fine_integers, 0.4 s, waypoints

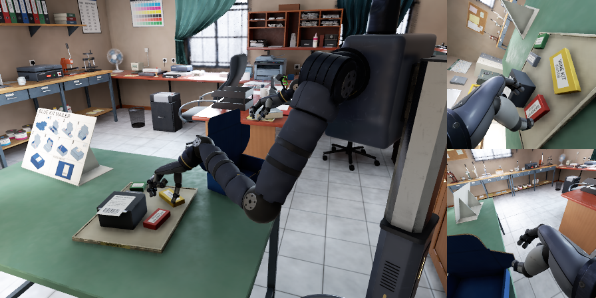R 583 -152 1059, 15 66 -74, 98 -22 0, 36, tips 15 22 124, 23 72 125, 6 72 125, -9 40 66, -21 39 60. L 516 413 909, -7 43 -90, -91 -39 -12, 65, tips 15 -7 125, 24 -87 126, 7 -87 126, -10 -40 66, -21 -39 59. Base. Camera -257 871 1425, 67 -64 -37, -70 -72 -1
58345,-15221,105855,-20054,-16134,-7790,3561,1523,2159,12406,2327,7191,12522,600,7248,12522,-948,4037,6553,-2136,3909,5962,51563,41276,90876,-23351,14981,4228,6480,1479,-685,12452,2358,-8674,12558,657,-8655,12569,-971,-3996,6583,-2116,-3948,5948,0,0,0

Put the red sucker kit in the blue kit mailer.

58344,-15212,105867,-20055,-16137,-7789,3572,1547,2150,12403,2325,7196,12520,596,7186,12514,-948,4040,6560,-2112,3913,5904,51123,43413,86142,-23358,14979,4208,5637,1479,-1084,12452,2358,-8292,12558,658,-8231,12568,-975,-3988,6597,-2094,-3951,5957,-1,0,-2
